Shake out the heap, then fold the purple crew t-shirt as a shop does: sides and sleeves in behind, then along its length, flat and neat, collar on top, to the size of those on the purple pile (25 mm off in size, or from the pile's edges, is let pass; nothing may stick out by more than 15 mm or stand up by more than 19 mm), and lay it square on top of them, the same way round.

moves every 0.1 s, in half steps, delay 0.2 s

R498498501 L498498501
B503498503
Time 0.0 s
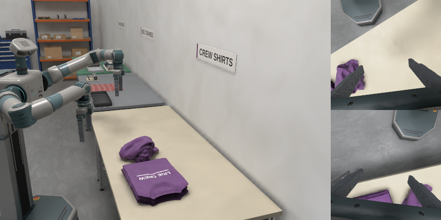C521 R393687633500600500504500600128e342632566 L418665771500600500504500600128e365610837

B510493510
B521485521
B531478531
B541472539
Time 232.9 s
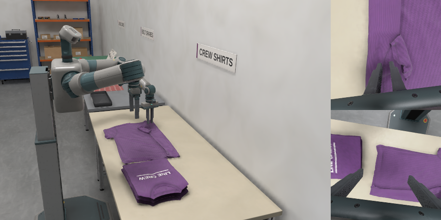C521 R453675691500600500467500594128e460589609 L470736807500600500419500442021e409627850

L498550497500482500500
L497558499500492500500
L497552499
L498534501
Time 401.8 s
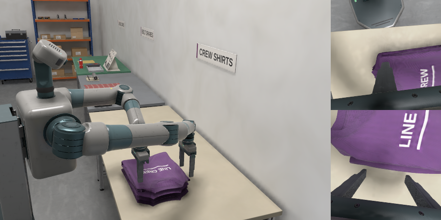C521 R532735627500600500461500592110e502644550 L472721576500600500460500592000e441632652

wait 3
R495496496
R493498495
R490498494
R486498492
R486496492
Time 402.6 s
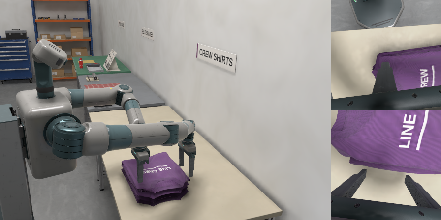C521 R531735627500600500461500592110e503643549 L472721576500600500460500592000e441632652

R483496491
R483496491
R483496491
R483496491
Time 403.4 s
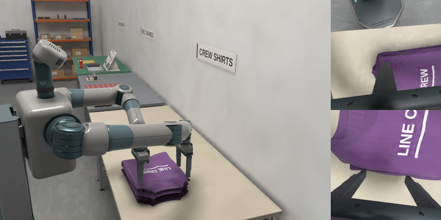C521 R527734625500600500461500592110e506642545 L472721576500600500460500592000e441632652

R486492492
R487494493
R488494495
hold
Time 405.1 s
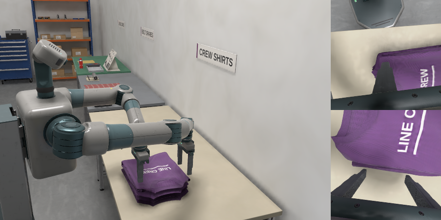C521 R529731626500600500460500592110e505641546 L472721576500600500460500592000e441632652

R511468503
R508468502
R504468500
R503468501
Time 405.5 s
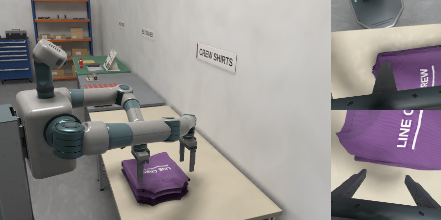C521 R532726627499600500460500592110e504639549 L472721576500600500460500592000e441632652

R502472499
R502478499
R499486498
hold
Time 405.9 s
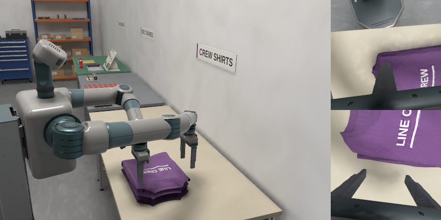C521 R533722628500600500460500592110e504636549 L472721576500600500460500592000e441632652

hold
hold
R499500494500500500497
R500504488500500500493
R501512481
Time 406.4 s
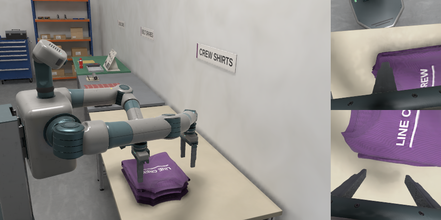C521 R533721628500600500460500592110e504635549 L472721576500600500460500592000e441632652

R503516476500500500495
R504520470
R505520468502500499495
R505522468
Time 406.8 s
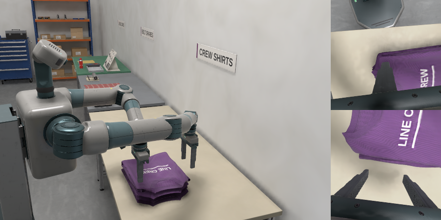C521 R534722626499600500460500592098e506636547 L472721576500600500460500592000e441632652

R506524469
R502526474
R499528478
R493532483
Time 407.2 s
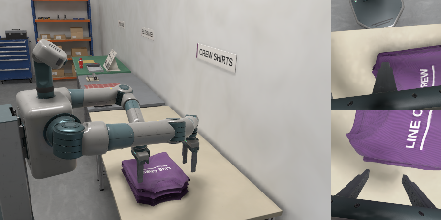C521 R535726621500600500460500592093e509637542 L472721576500600500460500592000e441632652

R490534487
R489530488e497514502
R487522489
R485512490
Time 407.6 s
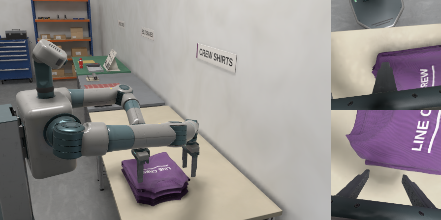C521 R534732618500600500460500592093e510640539 L472721576500600500460500592000e441632652

R483506491
R487500493
R491498496500500500497
R495498498500500500508
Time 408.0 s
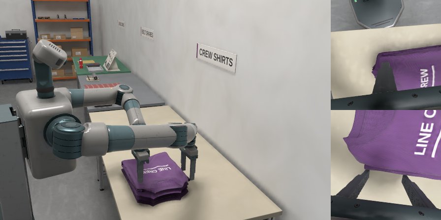C521 R533735617500600500460500592093e511641538 L472721576500600500460500592000e441632652

R497498499500500500490
hold
R497498499500500500510
hold
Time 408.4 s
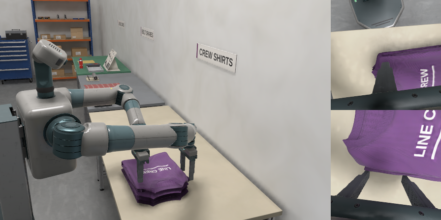C521 R532735616500600500460500592082e511640537 L472721576500600500460500592000e441632652

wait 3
R496496497
R495496496
R493494495
R490494494
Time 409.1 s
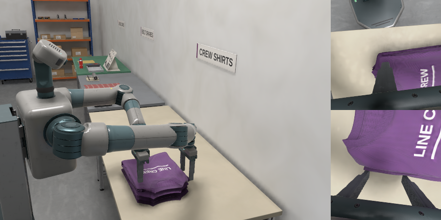C521 R532735616500600500460500592092e511641538 L472721576500600500460500592000e441632652

R487492493
R484492493
R484492493
R487494493
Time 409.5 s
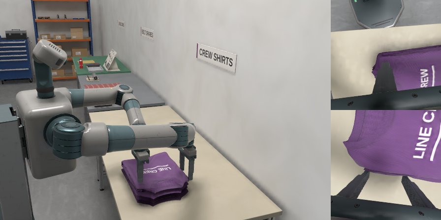C521 R531735616500600500460500592092e512640537 L472721576500600500460500592000e441632652

R487494493498502501500
R487494493
R485494494
R488496495500500500500
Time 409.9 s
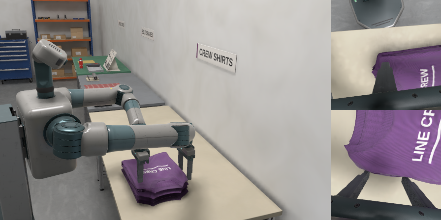C521 R529734615500600500460500592092e513639535 L472721576500600500460500592000e441632652

hold
hold
hold
hold
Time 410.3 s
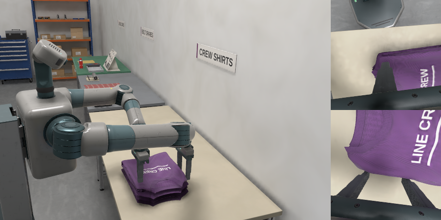C521 R527733614500600500461500592092e513638535 L472721576500600500460500592000e441632652

hold
hold
hold
R496498500
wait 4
R502496499
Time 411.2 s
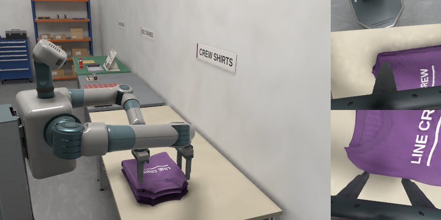C521 R527733615500600500461500592092e513638535 L472721576500600500460500592000e441632652

R507494501
R514490504
R517486506
R518482508499500498500
R518478508
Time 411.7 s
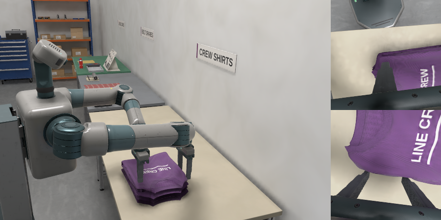C521 R528733615500600500461500592092e513638535 L472721576500600500460500592000e441632652

R517476511
R516474512
R512474514
R511472515
